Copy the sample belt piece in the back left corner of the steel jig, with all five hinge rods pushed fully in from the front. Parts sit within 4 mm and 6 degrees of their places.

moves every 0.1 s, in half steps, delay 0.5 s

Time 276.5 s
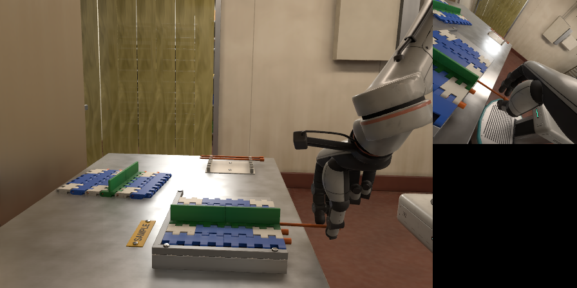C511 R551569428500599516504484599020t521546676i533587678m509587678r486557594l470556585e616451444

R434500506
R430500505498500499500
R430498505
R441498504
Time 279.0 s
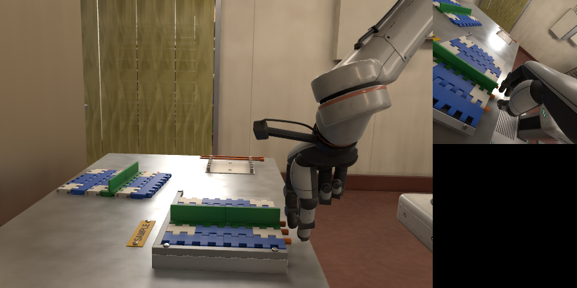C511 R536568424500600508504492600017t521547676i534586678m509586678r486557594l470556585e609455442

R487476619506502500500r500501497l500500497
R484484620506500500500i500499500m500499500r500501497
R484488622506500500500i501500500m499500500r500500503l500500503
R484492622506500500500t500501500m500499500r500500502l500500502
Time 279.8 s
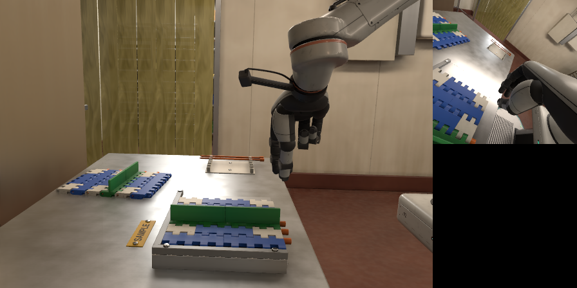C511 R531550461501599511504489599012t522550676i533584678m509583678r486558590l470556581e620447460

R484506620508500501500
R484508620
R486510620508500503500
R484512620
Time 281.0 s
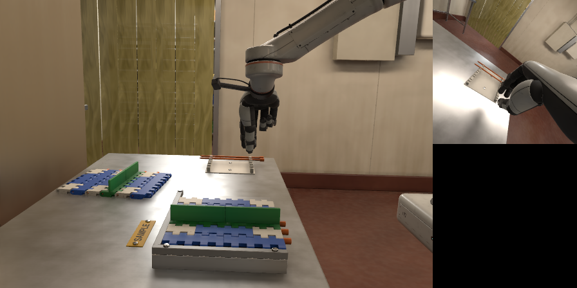C511 R520554541502598519505481598011t521550676i534582678m509582678r486557593l469556584e612449477

R498516518
R501504503504500501500
hold
hold
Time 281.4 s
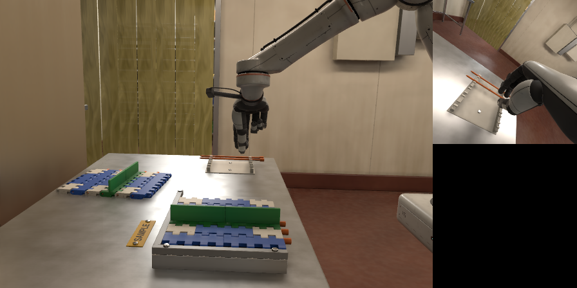C511 R517560565502598521505479598011t521550676i534582678m509582678r486557593l469556584e603454486

hold
hold
hold
R501500498
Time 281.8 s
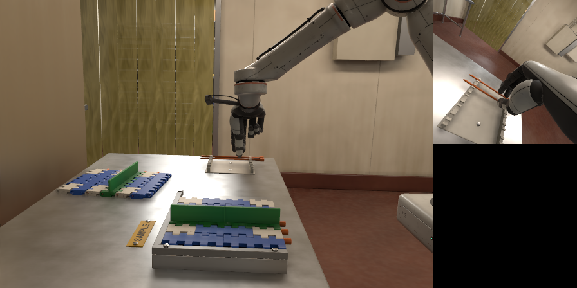C511 R516564572501597523504477597011t521550676i534582678m509582678r486557594l469556584e600456489

hold
R503498499
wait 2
R503508499500502500500
R504518499
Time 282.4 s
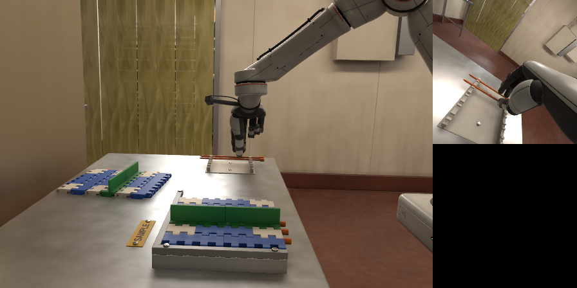C511 R516564571501597524504476597011t521550676i534582678m509582678r486557594l469556584e600456489

R503520499502502501500
R503516499
R503514499
R502512501
R502506501
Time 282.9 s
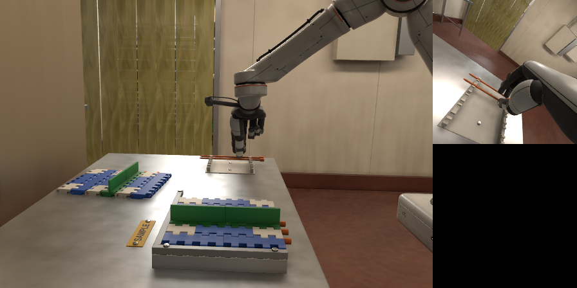C511 R516565571501597524505476597011t521550676i534582678m509582678r486557594l469556584e600456489

hold
hold
Rt500501500i499498499m499498499
Rt501505499
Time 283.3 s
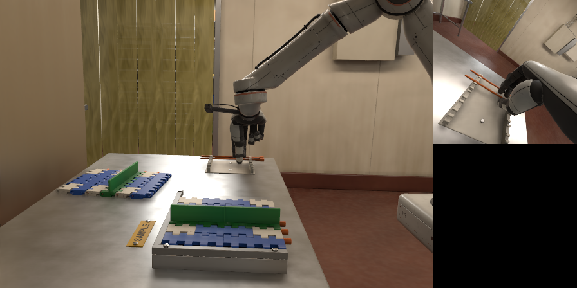C511 R516570571501597524506476597011t521550676i534582678m509582678r486557594l469556584e598458490

Ri499498499m499498499
Rt501505499i499498499m499498499
Rt500505499i499498499m500498499
Ri499498499m500498499
Ri499498499m500498499
Rt500503499
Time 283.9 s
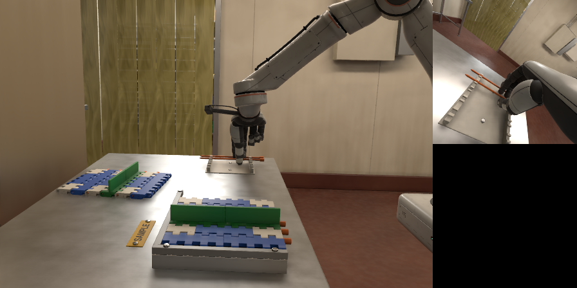C511 R516570571501597524506476597008t521552676i533581677m509581677r486557594l469556584e597458490

Ri499498499
Ri499498499m500498499
hold
hold
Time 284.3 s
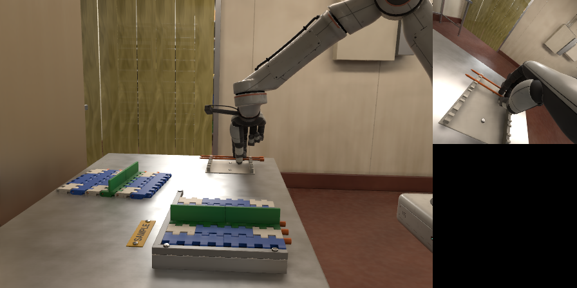C511 R516570571501597524506476597003t522555676i532579676m508579676r486557594l469556584e597458490

R503490499
R503478497
R507466481
R514460462
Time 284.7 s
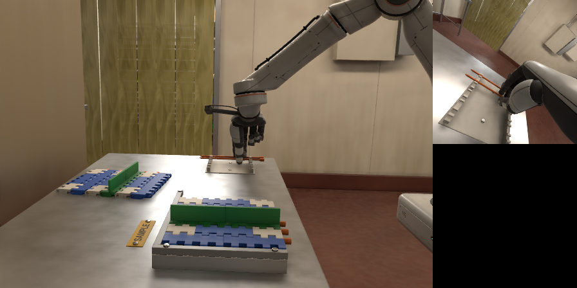C511 R516570571501597524506476597003t521555676i531578676m508579676r486557594l469556584e597458490

R527460431498500499500
R537466405
R542472390
R543480386498500499500
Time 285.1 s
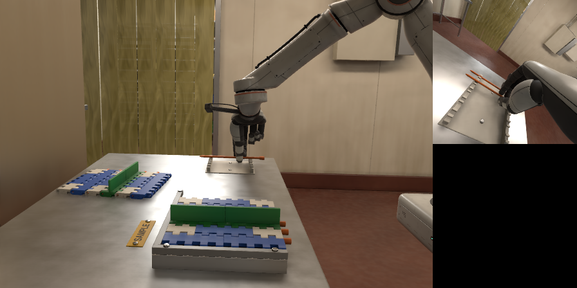C511 R516568571501597524506476597003t521555676i530578675m508579676r486557594l469556584e598457490

R542484383496500499500
R542488383494500498500
R543492386
R544496384
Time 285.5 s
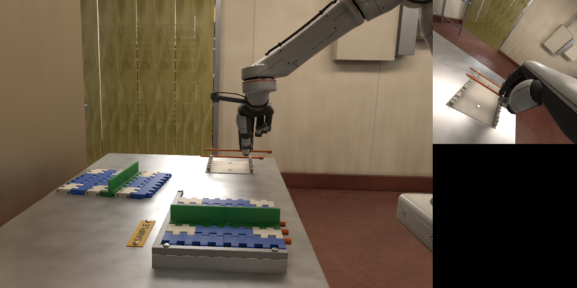C511 R521560557501597524505476597003t521555676i530579676m508579676r486557594l469556584e608451482

R542498383494500498500
R542500383
R543500386494500498500
R542502383
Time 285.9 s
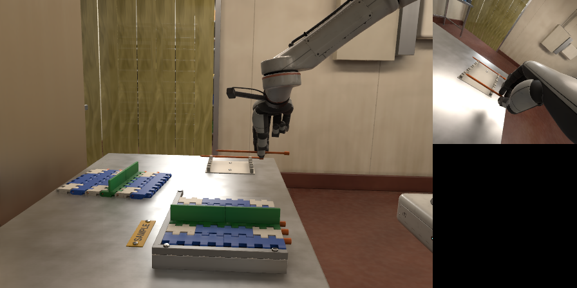C511 R530556531500597524505476597003t521555676i530579676m508579676r486557594l469556584e620446474

R541506387494500498500
R541508385
R542510383492500497500
R541512385
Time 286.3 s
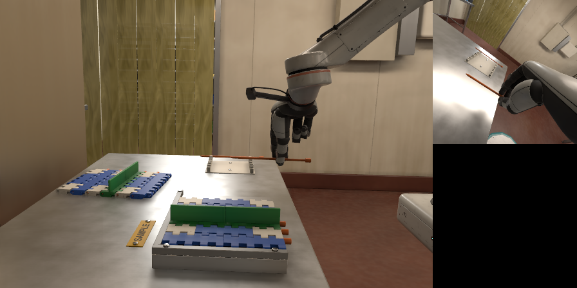C511 R539556506500597523505477597003t521555676i530579676m508578676r486557594l469556584e629444469

R541514387
R540518389494500498500
R537524397
R533528410
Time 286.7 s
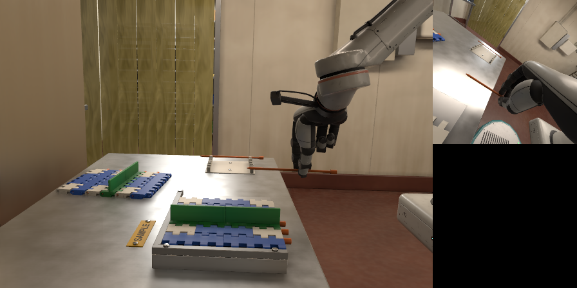C511 R549556480499598522505478597003t521555676i530579676m508578676r486557594l469556584e632443466

R523530436494500498500
R512530460
R497524478494500498500
R485516488
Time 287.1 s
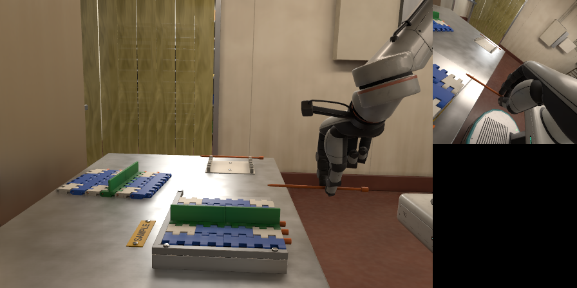C511 R558560454499598520505480598003t521555676i530579676m508578676r486557594l469556584e629444460

R487506495
hold
hold
R501500503
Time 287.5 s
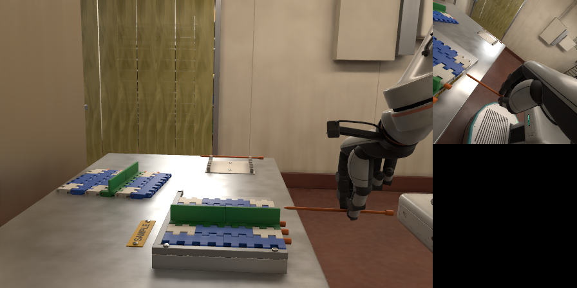C511 R563566439499598520505481598003t521555676i530579676m508578675r486557594l469556584e625447452

hold
R499500504
R496500505
R496500505
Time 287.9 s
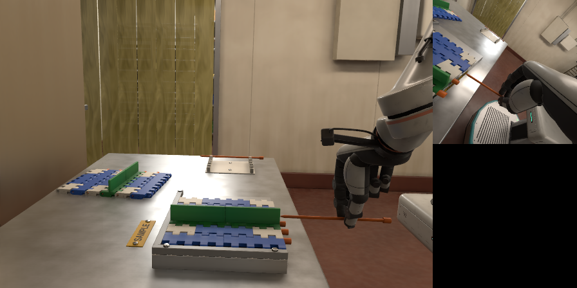C511 R561568437500598518504482598003t521555676i530579676m508578675r486557594l469556584e622448450

R497500503
R497500503
R497498503
R497498503
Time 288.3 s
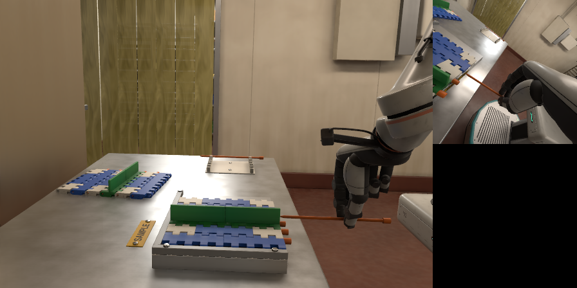C511 R561568437500598518504482598003t521555676i530579676m508578675r486557594l469556584e623448450

R497498501
R497500501
R497498501
R495498502
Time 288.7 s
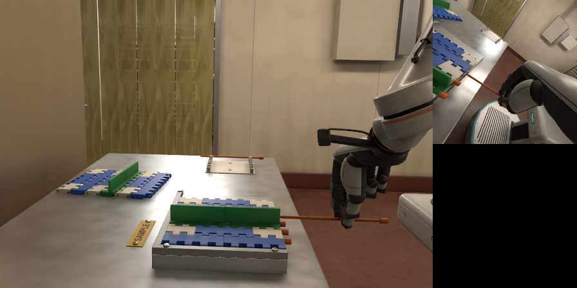C511 R560569438500598518504482598003t521555676i530579676m508578675r486557594l469556584e622448450

R495498502
R493500502
R493498502
R490498503
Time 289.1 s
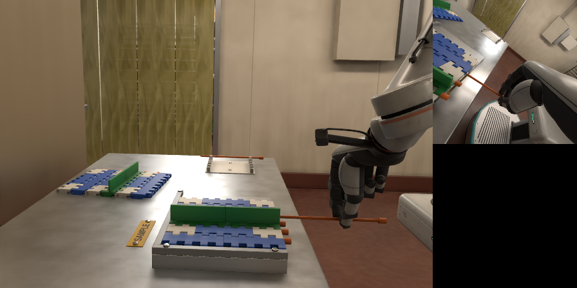C511 R559569438500598518504482598003t521555676i530579676m508578675r486557594l469556584e622448450

R490498503
R490498503
R492498504
hold
